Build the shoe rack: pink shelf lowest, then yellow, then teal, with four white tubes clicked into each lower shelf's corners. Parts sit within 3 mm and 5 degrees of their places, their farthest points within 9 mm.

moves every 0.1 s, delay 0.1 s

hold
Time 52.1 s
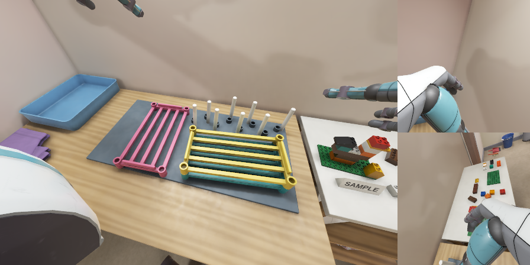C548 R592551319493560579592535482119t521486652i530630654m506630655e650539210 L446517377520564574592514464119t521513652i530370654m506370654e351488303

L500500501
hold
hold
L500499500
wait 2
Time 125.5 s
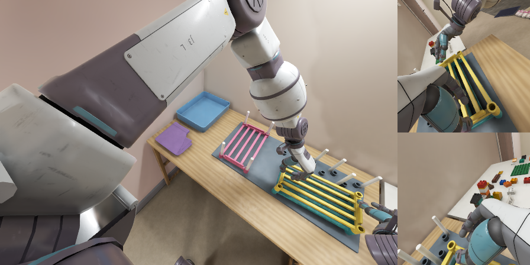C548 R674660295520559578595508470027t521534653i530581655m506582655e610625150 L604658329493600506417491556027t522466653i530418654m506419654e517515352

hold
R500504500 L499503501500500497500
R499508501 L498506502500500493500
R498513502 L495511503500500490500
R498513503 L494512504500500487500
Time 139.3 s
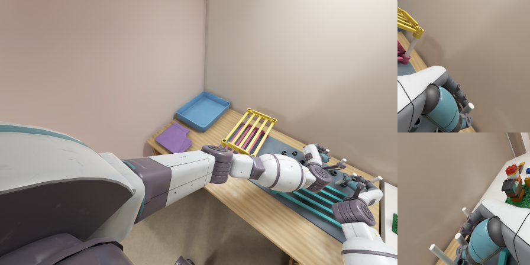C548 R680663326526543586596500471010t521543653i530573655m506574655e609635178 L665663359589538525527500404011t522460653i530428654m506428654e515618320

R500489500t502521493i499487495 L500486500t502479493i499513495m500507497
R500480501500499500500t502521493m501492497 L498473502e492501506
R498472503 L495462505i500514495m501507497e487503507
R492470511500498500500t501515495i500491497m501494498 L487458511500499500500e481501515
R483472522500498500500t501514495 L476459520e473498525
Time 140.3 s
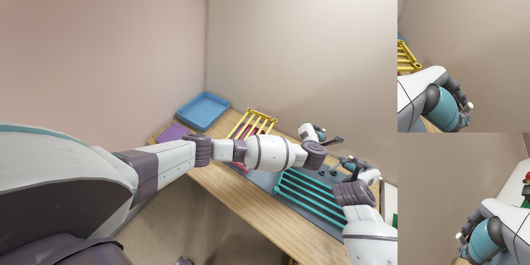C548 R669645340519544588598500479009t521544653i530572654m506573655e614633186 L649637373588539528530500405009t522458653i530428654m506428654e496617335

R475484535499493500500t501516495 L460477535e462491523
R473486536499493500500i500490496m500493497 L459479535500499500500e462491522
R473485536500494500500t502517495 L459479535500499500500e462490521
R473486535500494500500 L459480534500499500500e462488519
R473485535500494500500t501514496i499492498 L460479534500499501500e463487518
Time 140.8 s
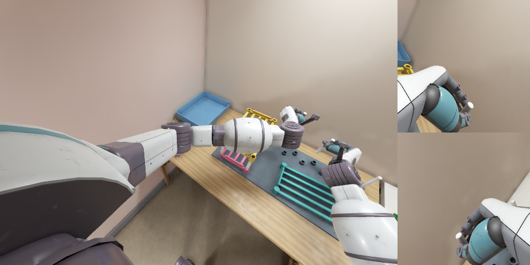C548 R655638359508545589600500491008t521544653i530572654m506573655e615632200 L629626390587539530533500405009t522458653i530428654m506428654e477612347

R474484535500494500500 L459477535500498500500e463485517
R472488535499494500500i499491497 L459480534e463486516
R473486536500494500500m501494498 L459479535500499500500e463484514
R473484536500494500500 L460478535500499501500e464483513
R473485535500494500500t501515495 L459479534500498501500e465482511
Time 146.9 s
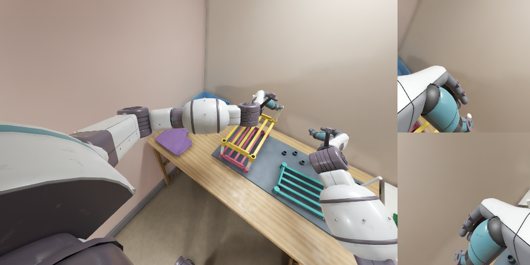C548 R645630366506545589600496495031t522532653i530583655m506583654e614631206 L599615396591539515516500401030t522467654i530417655m506417654e440603356

R537517455501507501500e503499461 L537528461500506500500e529520487
R537517455501507501500e502498462 L539529462500506500500e532519487
R537516455501507500500e502497463 L541528464500507500500e533518486
R538516455501508501500e502496465 L542528465499507499500e535517485
R538516455501508501500e501495467 L543528467500506499500e536515484
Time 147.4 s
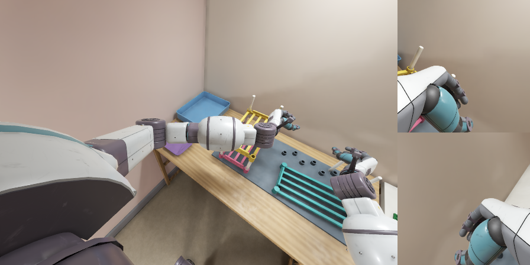C548 R664637343516543589599497484031t522532653i530583655m506583654e616630186 L618628376592539505505500400030t522467654i530417655m506417654e455613350

R538516456501508501500e500494468 L544527468500506500500e538513484
R537517455500507500500e500494469 L545527470500506500500e540512483
R537517455500507500500e499494470 L546527471500506500500e540511481
R537515455501507500500e499494472 L546527471500506500500e541509480
R537515456501508501500e498493474 L546525472500506500500e542507479
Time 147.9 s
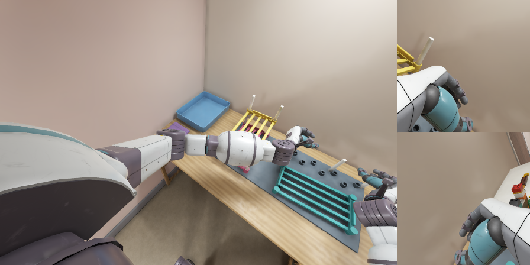C548 R684645320527542587596499471031t522532653i530583655m506583654e617627170 L640641360592538495494500400030t522467654i530417655m506417654e475620341

R531514462501507501500e498494479 L540523476499505500500e537506480
R524510471500505500500 L530517482499504500500e528504484
R515506482500503500500 L517511489500502500500e517502490
L506505496
R500501499
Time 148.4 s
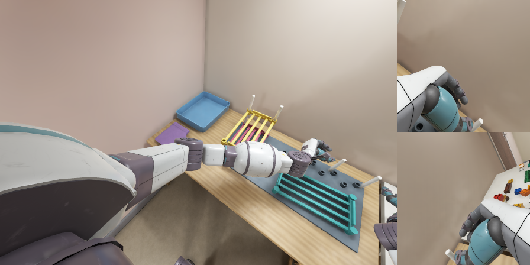C548 R698650303534541585593500462031t522532653i530583655m506583654e616624160 L658651348592538487486500401030t522467654i530417655m506417654e491622333

hold
hold
hold
hold
R503504507 L508504499
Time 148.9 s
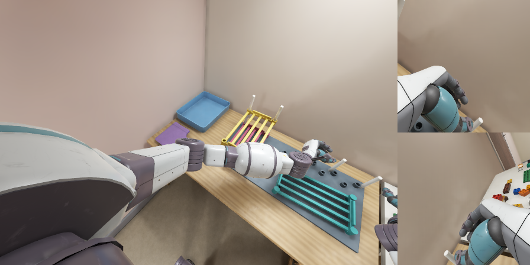C548 R698650303535541585593500462031t522532653i530583655m506583654e616624160 L658651348592538487486500401030t522467654i530417655m506417654e491622332

R506508515 L516508498
R509513523 L525512497
R511515526 L528514497e529498484
R512516528 L530515496e533496482
R511515527 L529514497
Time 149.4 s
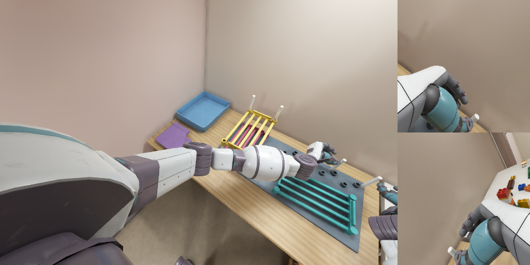C548 R702654310535541585593500462031t522532653i530583655m506583654e615628169 L667655347592538487486500401030t522467654i530417655m506417654e500622327

R508514522e499506527 L524514497
R506514516t500501500i500497499m500499500e499504521 L518513497t500497500i500502500m500501500e523493487
R505513510t500504500i500494499m500496500e499503515 L512513498t500494500i500505500m500505500e517492493
R502512507i500495500m500496500 L508511499t499494500i500505500e513493496
R501508504t499504500i500496500m500496500 L503509500t499494500i500505500m500505500
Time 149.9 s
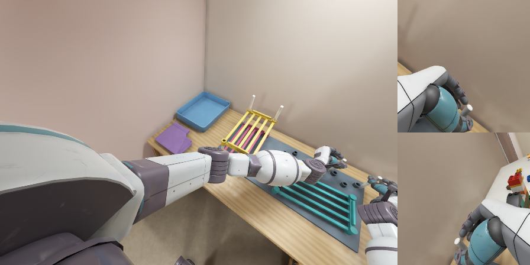C548 R706661321535541585593500462027t522534653i530581654m506582654e615631182 L678662346592537487486500401026t522464654i530419655m506418654e514619320

Rt499503500i500496500m500496500 Lt500494500i500505500m500505500
Rt500503500i500495500m500496500 L500500500t500494500i500505500m500505500
Rt500503500m500495500 Lt500494500i500506500m500505500
Rt500504500i500496500m500495500 Lt500498499i500501500m500501500
Rt500504500i500495500m500495500 Lt501493497i500504498m500501499
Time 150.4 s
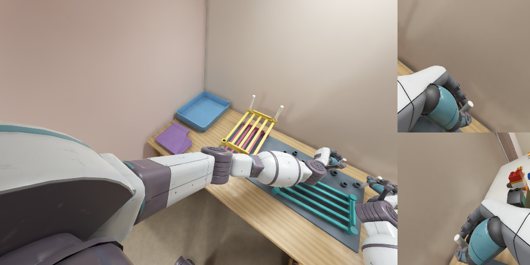C548 R706663322535541585592500462014t521539653i530573655m506574654e614632184 L679664346592538487486500401012t521458654i530426655m506426655e515618319

Rt500499500i500495500m500498500 Lt501487495i500507497m500503498
Rt500503499i500498499m500500499 Lt501484495i500509497m500504498
Rt501509497i500497498m500499499 Lt501486496m500505498
R500496500t502517495i499493497m500496498 L500494500t502480493i499513495m500507497e499495506
R500488500t502522493i499488495m500493497 L500484500t502479493i499514495e497490514
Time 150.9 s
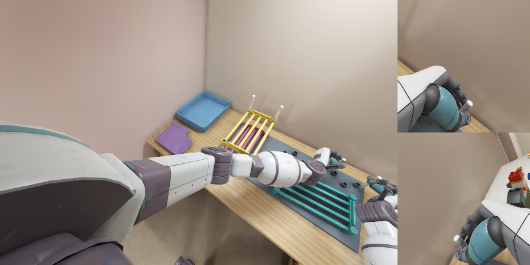C548 R706663321535541584592500462011t522541653i530571654m506573654e614632183 L679664346592538487486500401009t521455653i530426654m506425654e515618319

R497477500500499500500i499487495 L499470500500499500500e494492515
R491470501500498500500i500486495m500492497 L496460500500497500500m501507497e491494515
R480469503500497500500 L487454501499495500500e484496518
R466474506 L474452504500494500500e474496524
R456481508499495500500 L461460506500492500500e466501524
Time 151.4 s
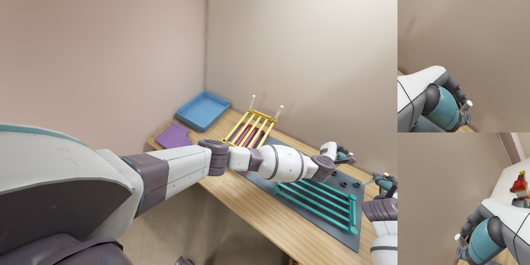C548 R703652322533540585593500464009t521542652i530571654m506572654e617629180 L677649346592538491490500400009t521455653i529426654m506425654e511615326

R452484510499491500500 L453469507500490500500e463506520
R453485509500488500500 L448477508500489500500e462510514
R452488509500488500500 L446483508500488500500e461512510
R452487509500490500500 L445486508500488500500e461512508
R452488509500491500500 L443489509500490500500e460511508
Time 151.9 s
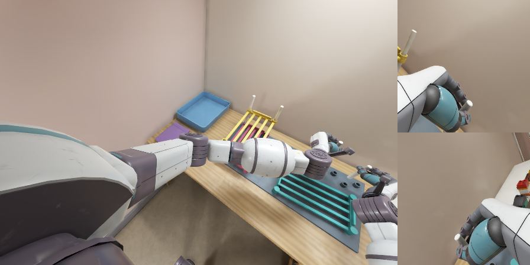C548 R679644327521542589597500477009t521542652i530571654m506572654e618627173 L654634350592538507507500400009t521455653i529426654m506425654e493618335

R452488509500492500500 L443491510500491500500e458509508
R452488510500492500500 L442491510500491500500e458507507
R451487510500492500500 L443491509500491500500e459505506
R452488509500492500500 L443491509500491500500e459504505
R452488509500492500500 L443491510500491500500e459503505
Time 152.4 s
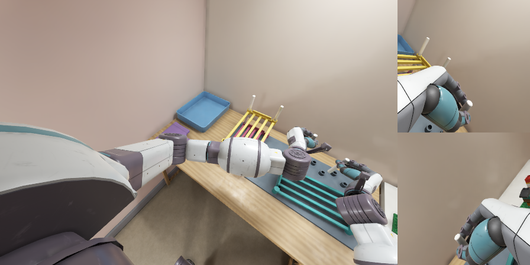C548 R654638331509542590600499491009t521542652i530571654m506572654e616628171 L625628355590539521523500403009t521455653i529426654m506425654e472622339

R452489510500492501500 L443492510500491500500e459502504
R452488510500492501500 L443492510500491500500e459501503
R452487510500492500500 L443491510500491500500e459499502
R451488509499492500500 L443491510500491500500e459498502
R451488509499492500500 L443491510500491500500e459496501
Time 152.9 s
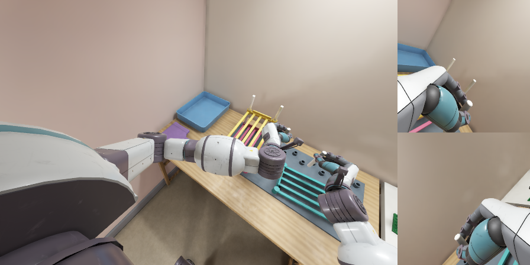C548 R627632337496543590600499505009t521542652i530571654m506572654e614630175 L593623361585539536539499408009t521455653i529426654m506425654e447622342

R452488509500492500500 L443491510500491501500e459495500
R452488510500492500500 L443490510500490501500e459495497
R452489510500492500500 L443492510500490500500e459505487
R452488510500492500500 L443492510500490500500e459513477
R451489509500492500500 L443493509500488501500e464524465
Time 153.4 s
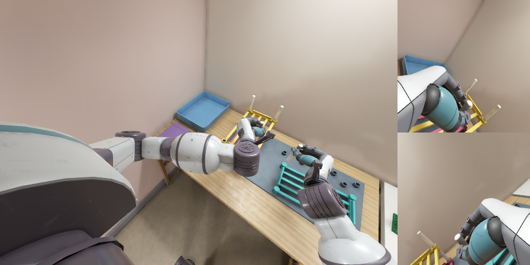C548 R602626342484543589598499518009t521542652i530571654m506572654e611634182 L564619366578540548553499415009t521455653i529426654m506425654e426623337

R452486509500492500500 L444491508501485500500e476531456
R453488509500493501500 L445496508501485500500e474525459
R455489509499493500500 L445500510501490500500e461505475
R461489509500494500500 L453503510501495500500e457489489
R470494507500495500500 L466511508500497500500e468493489
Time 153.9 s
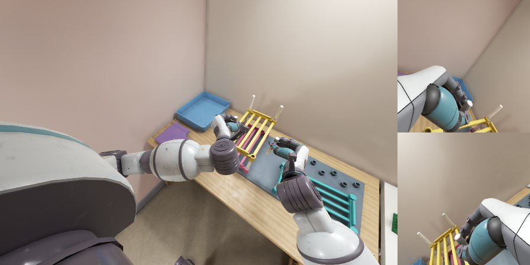C548 R578620346473544586595500530009t521542652i530570654m506572654e607638193 L536616371568541562567500426009t521455653i529426654m506425654e408628323

R482497504500497500500 L483511504500497500500e486503486
L495507501
R500498500500499501500
hold
R500500500
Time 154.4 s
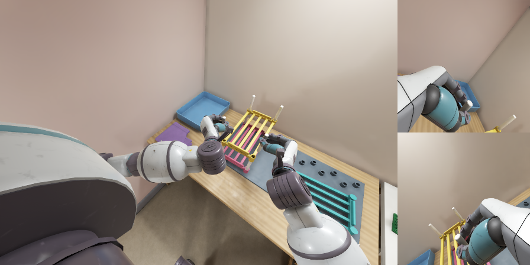C548 R571619347470544585594500534009t521542652i530570654m506572654e606639195 L530619372566541563569500428009t521455653i529426654m506425654e404629320

L499500500
hold
Lt503480493m500508496
L499500500
L499500500
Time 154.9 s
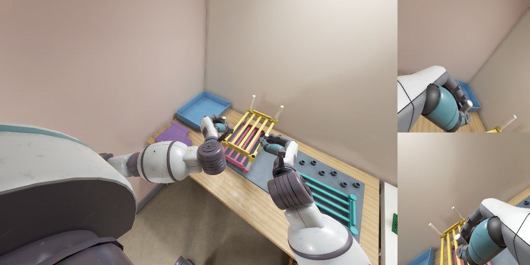C548 R571619347469544585594500534009t521542652i530570654m506572654e606639195 L530619372566541563569500428009t521455653i529426654m506426654e404629320

hold
hold
hold
R496505498 L504504496501500501500
R492510496 L508509492501500502500
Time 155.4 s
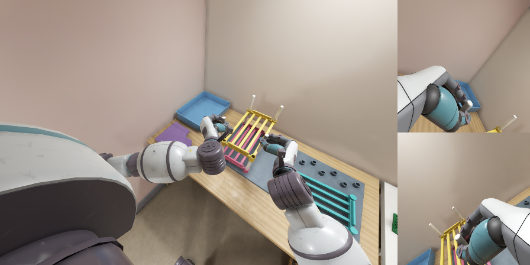C548 R571619347469544585594500534009t521542652i530570654m506572654e606639195 L529619372566541563569500428009t521455653i529426654m506426654e404629319

R490515495 L511512489501500502500
R492513495 L511512490501500502500
R494513497 L507511493
R497511498 L503511497e501502498
R499510500 L500510499e498500499
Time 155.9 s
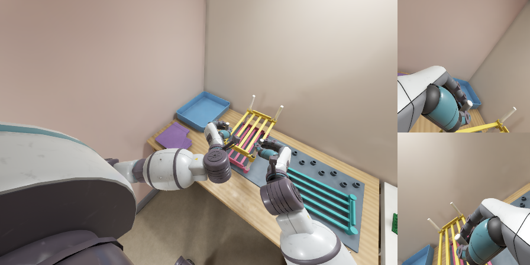C548 R567626345469544585594500534009t521542652i530570654m506572654e601642191 L534625368564542564570503428009t521455653i529426654m506426654e409633316

R500509500 L500509500e498499499
R500506500 L500506500
hold
hold
hold
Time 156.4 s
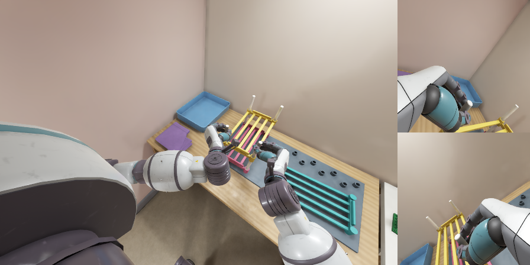C548 R567628345469544584594500534009t521542652i530571654m506572654e601642190 L534628368564542564569503428009t521455653i529426654m506426654e408633316

hold
hold
hold
L501499500
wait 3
R500507501t503528489i499481491m501489494e500501498 L500508501t504471488i500520492m501511495
R500515501t503530488i499479491m501488494e498502496 L500515501t504468486i500521491
R499520502t503532487m501488494e496503494 L501520501i499522491m501512495
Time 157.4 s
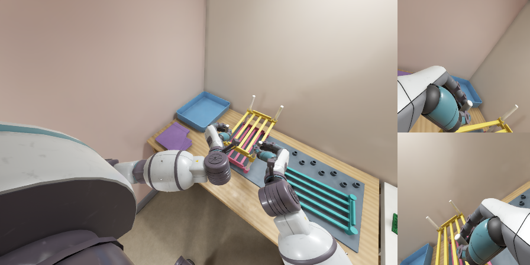C548 R567629345469544585594500534008t521542652i530570654m506572654e601642190 L534628368565542564569503428008t522455653i530427654m506426654e408633316

R499520502i498479491e494503495 L502519501500500500500
R500520503t502532487m500489496e495504497 L502519502t503468486m500510496
Rt502532487e497504498
L503518504t502468486
hold
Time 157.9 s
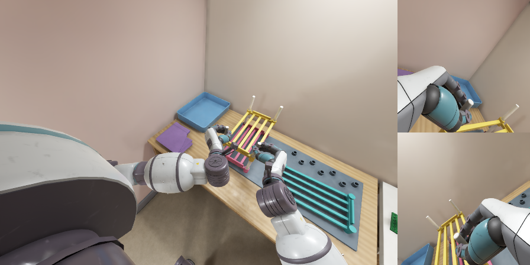C548 R568632347469542586594499534008t525543652i531570654m506572654e601643191 L535632370565539565569504428007t524454653i529426654m507426654e408634317

hold
R501510503498500500500t500516495i499489496m500494498 L502509503498500500500t500483494i500511496m500505498
R501502501500500500500t499500500i500499500m500499500 L500502501500500500500t499500500i500501500m500501500
R501500501t500499500i499500500m500500499 L500500501t500501500i499500500m500499500
Ri499500500m500500499 Li499500500
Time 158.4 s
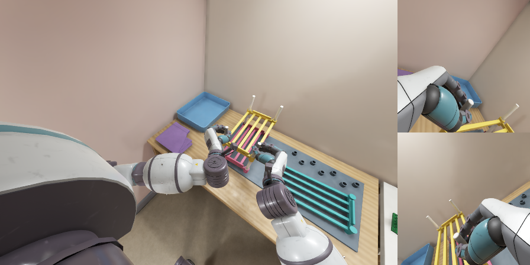C548 R567631345469542586594498535009t525543653i532572655m506573654e600643188 L534631368565539565569505428009t525455653i530425655m507425654e407634315

R500499501t499500500m500501500 L501498501t499500500i500500499m500499500
R500497500t499500499i500501499m500501500 L500497500t499500500i500499500m500499500
R501489498t499496499i501505499m500505500e505495503 L499494499t499504500i500495500m500495500e500496503
R503482495t498491500i500512499m500510500e511492502 L498490498t498511499i500491499m500491500e499496504
R512480490498497497500t497491501i499511500 L498484498t497511500i500493500e500496505
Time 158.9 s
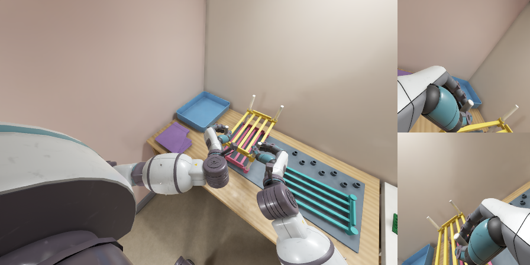C548 R567629344469542586594498534015t524540652i531574654m506575654e600642188 L533629367565539565569505428015t524458653i529423655m507423654e407633314

R522486487495493493500t498497501i499504501m499503501 L498478497499500500500t498503500i500501500m499500500e502497506
R527494486493490491500i499499501 L500471497t499500501i500502501m499501501e507497508
R527504487492488492500 L504469497498500501500m499502500e514506501
R525508489491486492500 L509467497498501502500e525514495
R525509489490486491500 L515469495498501502500e534515498
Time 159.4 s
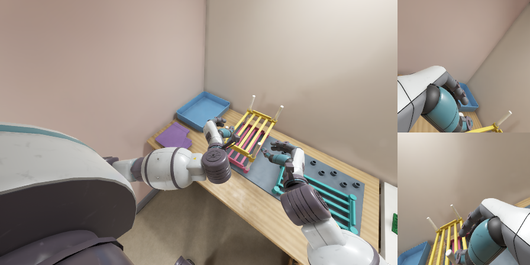C548 R578624338464553576588492548028t522533653i530582655m505582655e623624182 L533615366565540564569504428027t522466654i529418655m506418654e412635317

R526509488490485491500t499501500 L522474492e541512504
R528512487490485492500 L529481490499500501500m500500501e548517496
R531513486490485492500 L534491488498501502500e554525479
R533514485490485491500 L536497487497501502500e556530465
R535515484490485491500 L535504486497501502500e553529457
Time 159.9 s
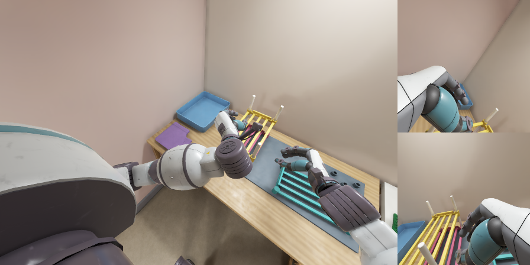C548 R589629332457569558573489567027t521534653i530582655m505582655e638604176 L545605362565544563568504427027t522466654i529418655m505418655e431642314

R535516483490485491500 L534507487e546521464
R536516483490486491500 L534511487498500501500e537511479
R536516484490486491500 L534513488498501501500e529501498
R536516484490485491500 L534513488e525498503
R534517484490485492500 L533515488499501502500e525499499
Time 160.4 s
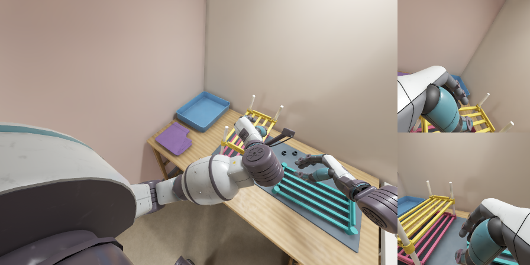C548 R607637323458584535553492584027t521534653i530582655m505582655e648581172 L562608356564548560567503426027t522466654i529418655m505418655e453650302

R533515485492484493500 L534514487498501501500e528501493
R530514485495483494500 L533513487498501501500e528501492
R528514486498482495500 L533514487498501501500e527500491
R526513487499481496500e501495499 L533514488e526499491
R526512489500481497500 L533516488498501501500e525499490
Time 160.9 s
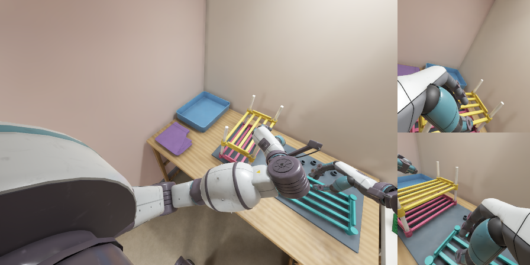C548 R624645313462592512523497597027t521534653i530582655m505582655e652569171 L581616348563551558567502425027t522466654i529418655m505418655e470650298

R525513488500480498500 L531518489498501502500e523499490
R525512488501480498500 L530520489498501502500e521499490
R524512488501480497500 L528523490498501502500e518500490
R524514487500481497500 L526527490497501501500e515501489
R524512488500481497500 L524528491498501501500e513501489
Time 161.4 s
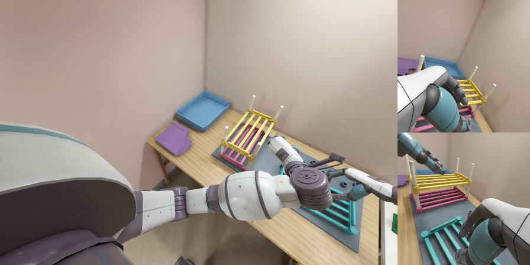C548 R635650307464593501492496600027t521534653i530582655m505582655e652572173 L595624344562554556566502425027t522466654i529418655m505418655e478650294

R524511488500481498500 L521529492498501501500e509500490
R524513488500480497500 L518533493e506501490
R525513488500480497500 L514535495498501501500e503502491
R524513488500480497500 L512537496e501503492
R524512488500481497500 L509536497498501501500e499502493
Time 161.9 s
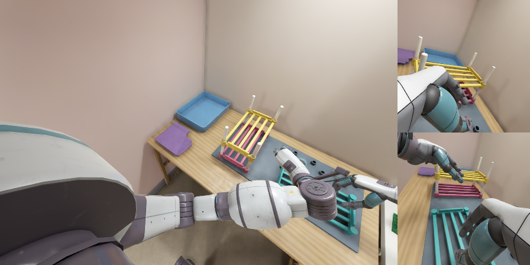C548 R648656300469595491460496591027t521534653i530582655m505582655e651576179 L605640340562557554565501424027t522466654i529418655m505418655e483650289

R524513488500481497500 L507536497498501501500e498502493
R524512488500481497500 L503537498498501502500e496503494
R523512487500480497500 L501538499e495503494
R523512487500481497500 L500535500499500501500e495503495
R523511488500482497500 L500528500499500500500e496502496
